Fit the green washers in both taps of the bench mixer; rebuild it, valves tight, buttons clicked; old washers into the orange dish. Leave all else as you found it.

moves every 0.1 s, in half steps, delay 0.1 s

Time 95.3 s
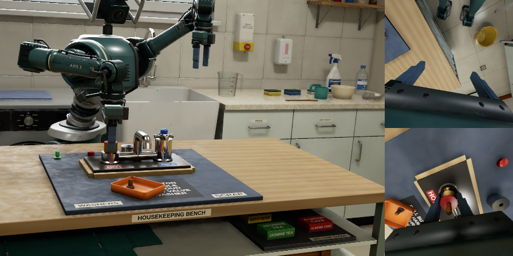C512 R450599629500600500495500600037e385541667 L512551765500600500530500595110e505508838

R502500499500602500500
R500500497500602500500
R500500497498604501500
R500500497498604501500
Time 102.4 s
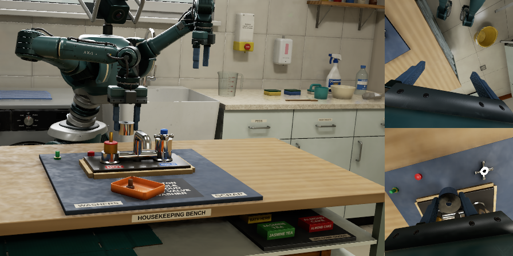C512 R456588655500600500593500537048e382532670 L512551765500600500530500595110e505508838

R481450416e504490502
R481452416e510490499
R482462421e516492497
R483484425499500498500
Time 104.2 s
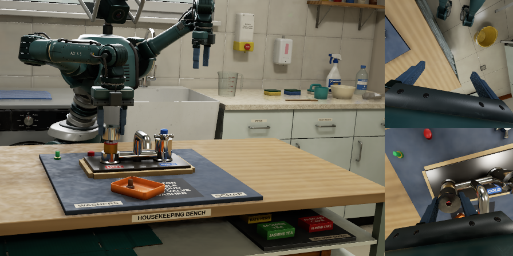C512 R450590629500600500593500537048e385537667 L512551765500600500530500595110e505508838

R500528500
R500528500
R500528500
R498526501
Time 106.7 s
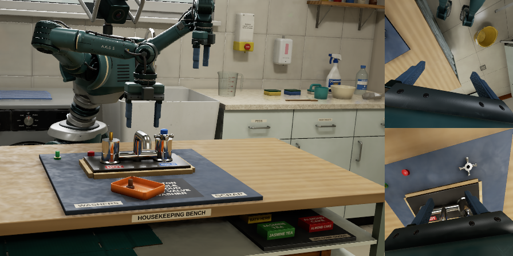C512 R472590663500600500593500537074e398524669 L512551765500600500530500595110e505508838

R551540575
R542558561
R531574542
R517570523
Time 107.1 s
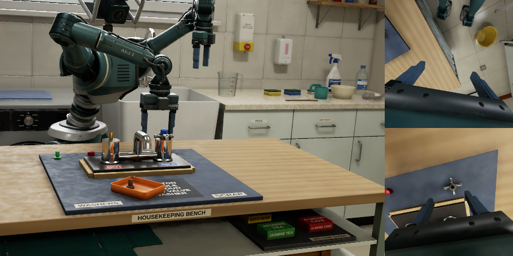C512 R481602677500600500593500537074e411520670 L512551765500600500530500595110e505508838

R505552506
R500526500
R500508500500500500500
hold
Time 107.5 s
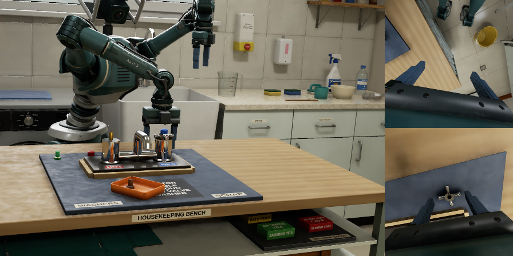C512 R482609678500600500593500537074e414521670 L512551765500600500530500595110e505508838

R502500499
hold
hold
R500510497
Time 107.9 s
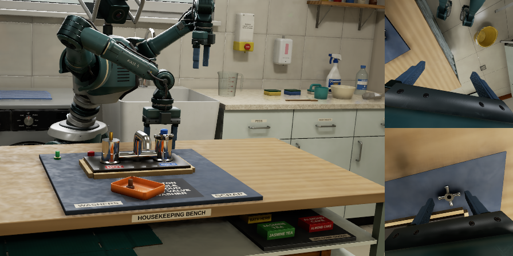C512 R482609678500600500593500537074e414521670 L512551765500600500530500595110e505508838

R502520496
R500522497
R500518500
R500510500
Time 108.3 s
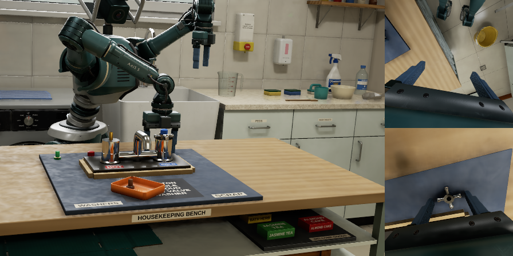C512 R482613677500600500593500537074e416522669 L512551765500600500530500595110e505508838

hold
hold
R500500500
R500500500500500500460
R500500500500500500460
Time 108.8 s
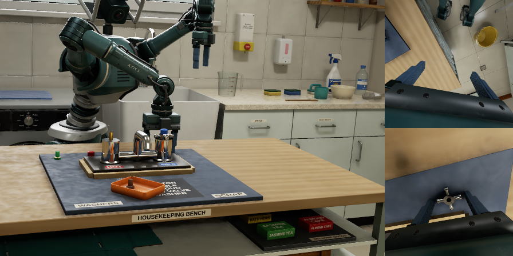C512 R482613677500600500593500537070e416522669 L512551765500600500530500595110e505508838

R500500500500500500460
R500500500500500500460
R500500500500500500490
R500500500500500500490
R500496500500500500490
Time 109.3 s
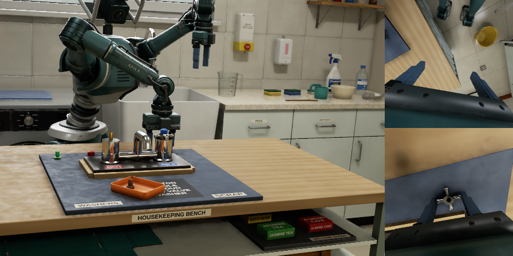C512 R482613677500600500593500537057e416522669 L512551765500600500530500595110e505508838

R500474500
R499444498
R491420489
R481408474
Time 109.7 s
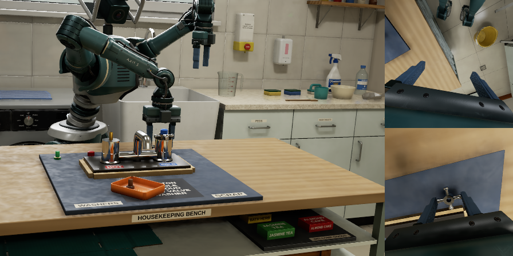C512 R481603676500600500593500537057e411520670 L512551765500600500530500595110e505508838

R468414454
R457430437
R449448425
R444462416e445530494
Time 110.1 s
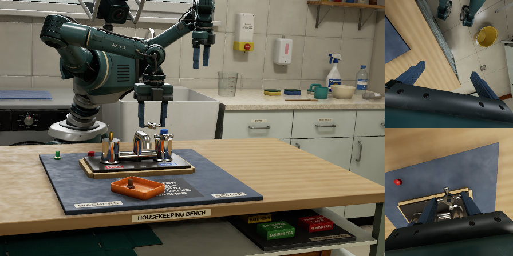C512 R473587663501600500593499537057e398523669 L512551765500600500530500595110e505508838

R441470413e452530496
R440472412
R440472412
R441474413
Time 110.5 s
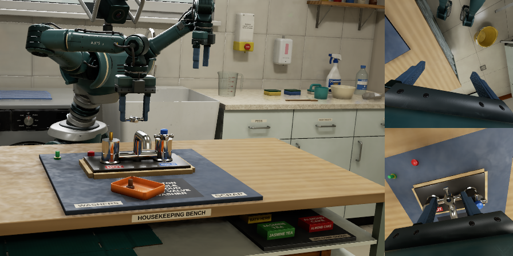C512 R460580645500600500593499537057e389530668 L512551765500600500530500595110e505508838

R444490416
R449508425
R467526452
R486536480
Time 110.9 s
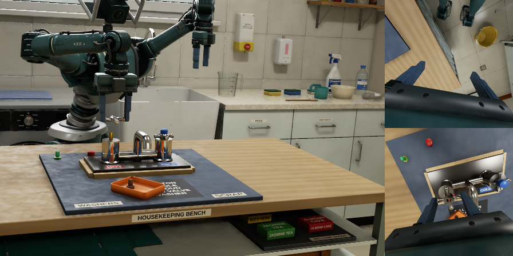C512 R450581630500600500593500537057e386535668 L512551765500600500530500595110e505508838

R499524496
R500508500500500500500
R500500500
hold
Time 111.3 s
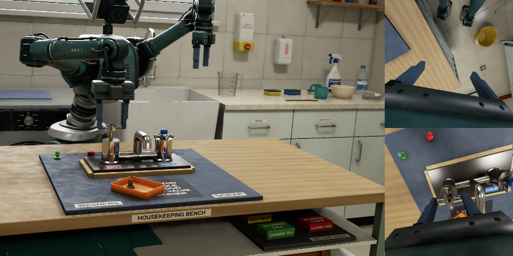C512 R450584629500600500593500537057e385537667 L512551765500600500530500595110e505508838

hold
R500506500
R499514498
R499518498
R500518500
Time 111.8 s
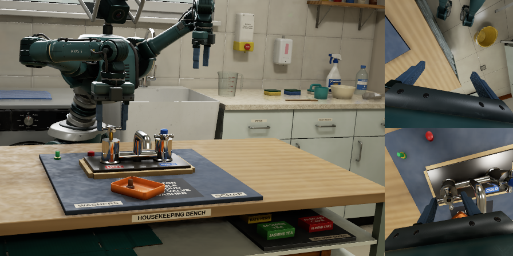C512 R450586629500600500593500537057e385538667 L512551765500600500530500595110e505508838

R500518500
R500518500
R500518500
R500516500
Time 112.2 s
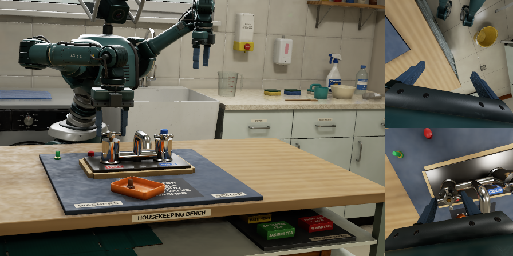C512 R450590629500600500593500537057e385539667 L512551765500600500530500595110e505508838

R500510500
hold
R500504500
hold
R500500500
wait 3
R500500500500500500512
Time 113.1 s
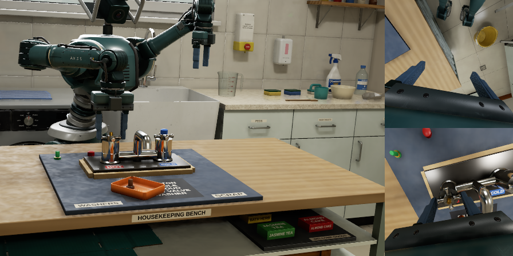C512 R450592629500600500593500537057e385539667 L512551765500600500530500595110e505508838

hold
hold
hold
hold
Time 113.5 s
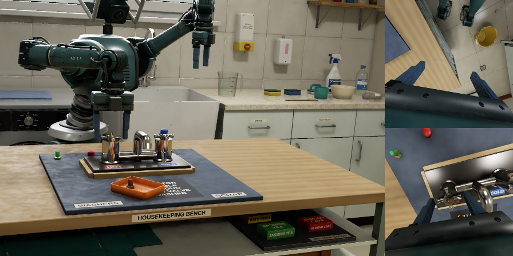C512 R450592629500600500593500538069e385539667 L512551765500600500530500595110e505508838

R500482500
R498460501
R490448516
R480450538
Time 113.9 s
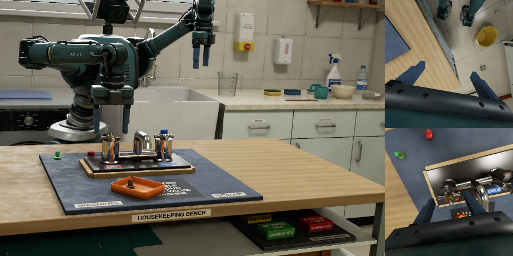C512 R449585631500600500593500538069e384537668 L512551765500600500530500595110e505508838

R467478560e451442534
R457516573e438440545
R453538580
R452540583502502499500
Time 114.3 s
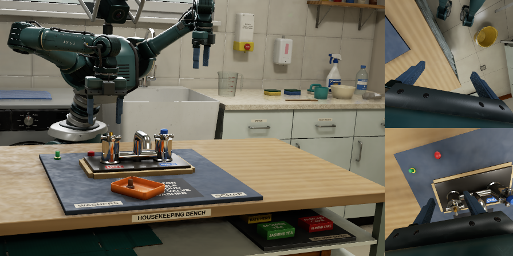C512 R441586645500600499593500538069e372525676 L512551765500600500530500595110e505508838

R454542582
R457546576
R465562561
R475576545
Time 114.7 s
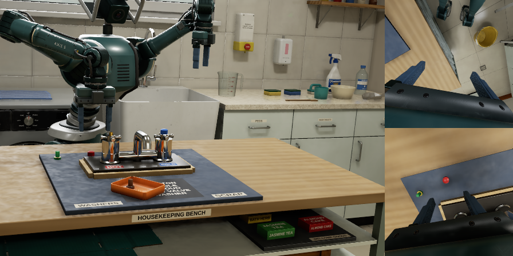C512 R432596661500600499593500537069e363520685 L512551765500600500530500595110e505508838

R485570526
R495554510
R498532501
hold
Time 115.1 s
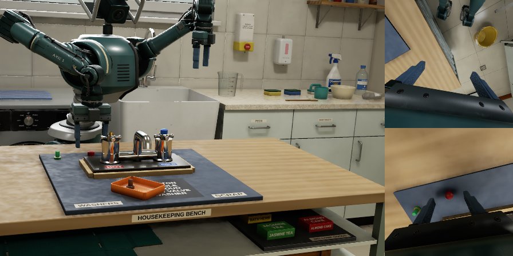C512 R430608665500600500593500538069e364521684 L512551765500600500530500595110e505508838

hold
hold
hold
R502510499500500500469
R503520497
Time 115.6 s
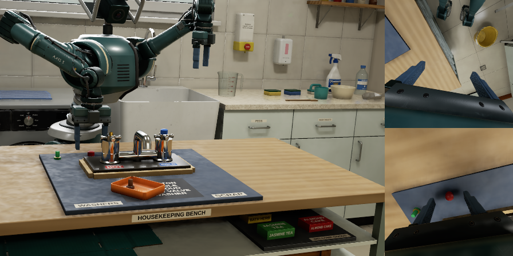C512 R430609665500600500593500538068e365521683 L512551765500600500530500595110e505508838

R502524499
R500520500
hold
R500502500
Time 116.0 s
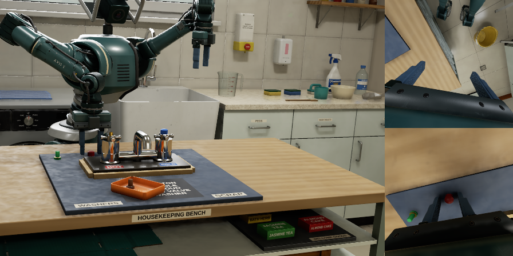C512 R430613665500600500593500538038e366522682 L512551765500600500530500595110e505508838

hold
hold
R500500500500500500462
hold
hold
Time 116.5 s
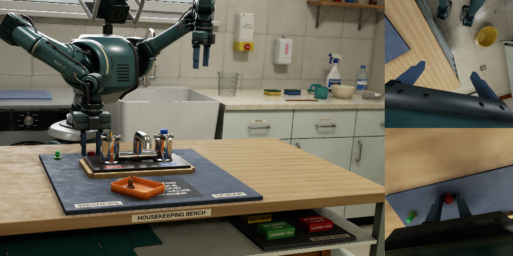C512 R430613665501600500593500538024e366522682 L512551765500600500530500595110e505508838

hold
hold
hold
R500488500
R500464500
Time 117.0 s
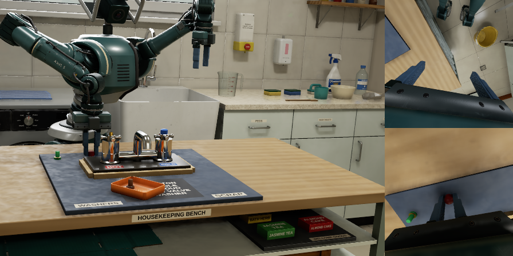C512 R430613665500600500593500538020e366522682 L512551765500600500530500595110e505508838

R505440493
R512422480
R522420461
R531430444
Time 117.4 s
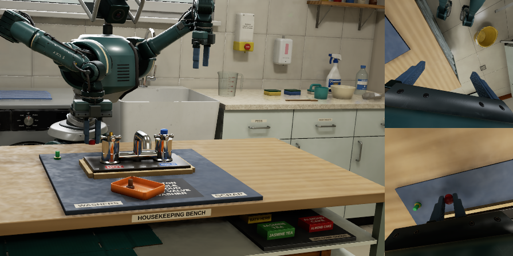C512 R432599661500600500593500538020e364520684 L512551765500600500530500595110e505508838

R539442432
R541448425
R543452424
R544452423498498501500
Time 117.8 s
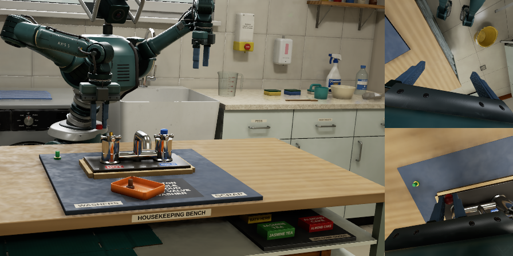C512 R440586647500600500593500537020e373526676 L512551765500600500530500595110e505508838

R540464429
R534484442
R529500451
R520516467
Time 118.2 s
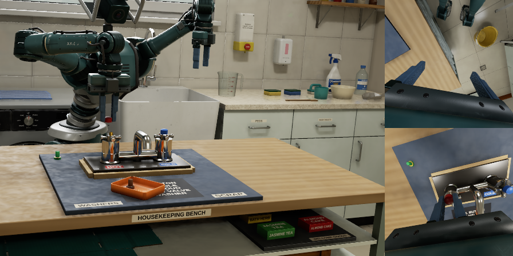C512 R448580633500600501593500538020e384537668 L512551765500600500530500595110e505508838

R508528485
R503522497
hold
hold
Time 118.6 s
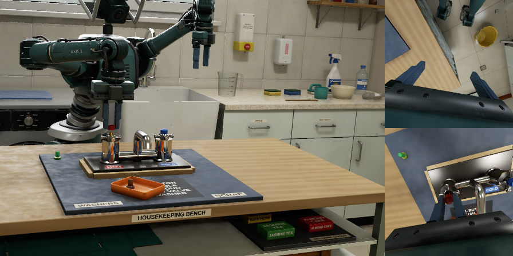C512 R450585630500600500593500537020e385539667 L512551765500600500530500595110e505508838

hold
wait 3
R499506498
R499514498
R500518500
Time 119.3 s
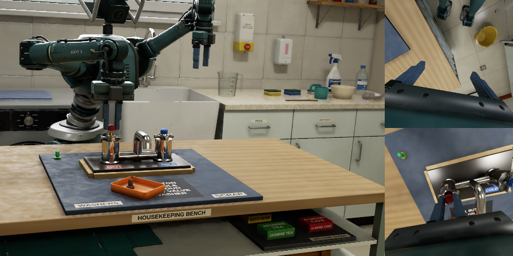C512 R450586629500600500593500537020e385540667 L512551765500600500530500595110e505508838

R500518500
hold
hold
hold
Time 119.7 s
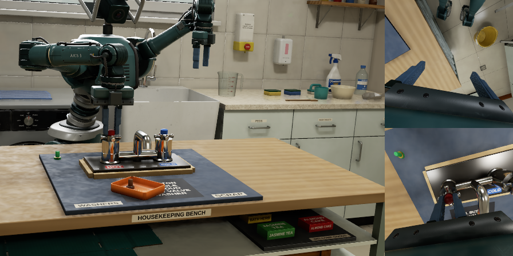C512 R450588629500600500593500538020e385540667 L512551765500600500530500595110e505508838

R500502500500500500510
R500502500500500500508
hold
hold
R500494500
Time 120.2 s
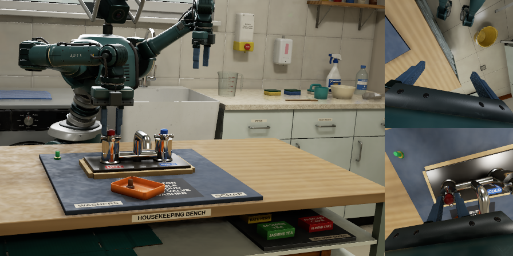C512 R450588629500600500593500538028e385540667 L512551765500600500530500595110e505508838

R500486500
R500480500
R500478500
R500484500e500488503
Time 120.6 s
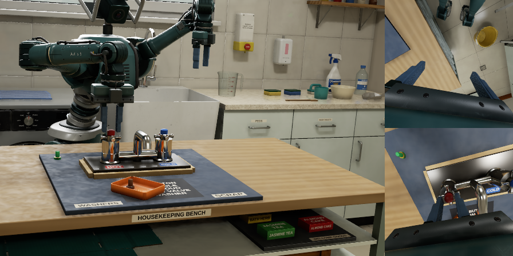C512 R450585629500600500593500537028e385540667 L512551765500600500530500595110e505508838

R500492500e501488502
hold
hold
R500500500500500500472
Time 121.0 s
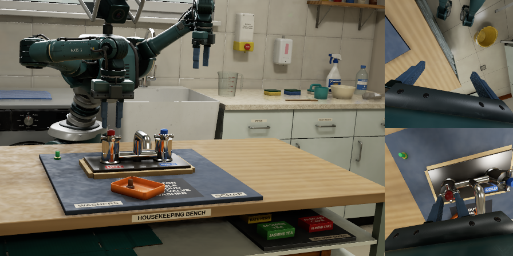C512 R450584629500600500593500538028e385538667 L512551765500600500530500595110e505508838

hold
hold
hold
hold
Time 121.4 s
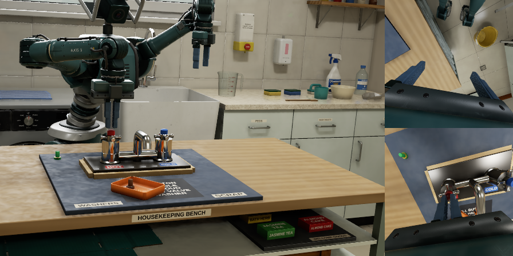C512 R450584630500600500593500538000e385538667 L512551765500600500530500595110e505508838

hold
R500502500
R500508500
R500516500
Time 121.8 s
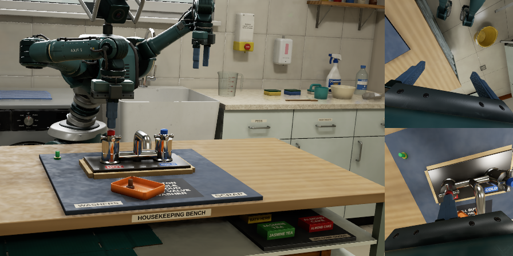C512 R450584630500600500593500538000e385538667 L512551765500600500530500595110e505508838

R500518500
R500520500
R502528499
R502534499
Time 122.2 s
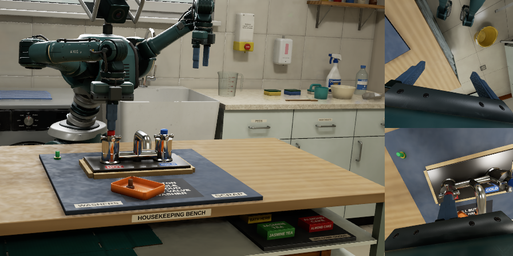C512 R450585630501600499593500537000e385539667 L512551765500600500530500595110e505508838

R500536497
hold
hold
R500524500504500502530
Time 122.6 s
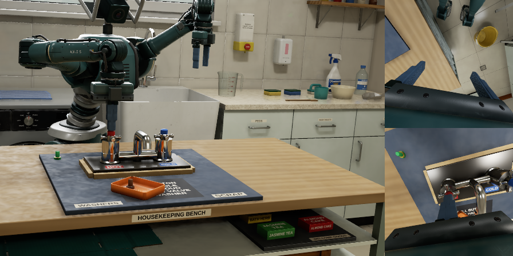C512 R450585629501600498593499537000e385539667 L512551765500600500530500595110e505508838

R500516500
R499506498
R493498495
R495496497
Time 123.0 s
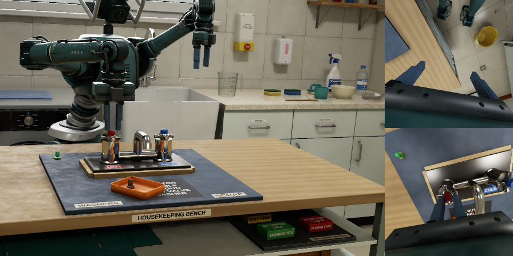C512 R450585629501600500593499537030e385540667 L512551765500600500530500595110e505508838

R500496500
R501504502
R500514500
R499518498
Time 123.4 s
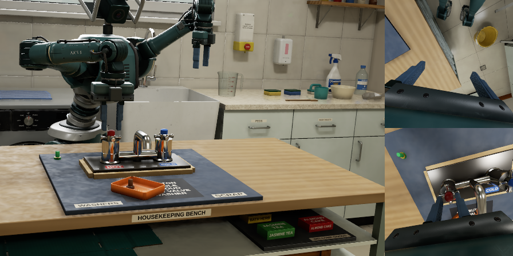C512 R450586629500600500593500537030e385540667 L512551765500600500530500595110e505508838

R500516500
hold
hold
R500500500
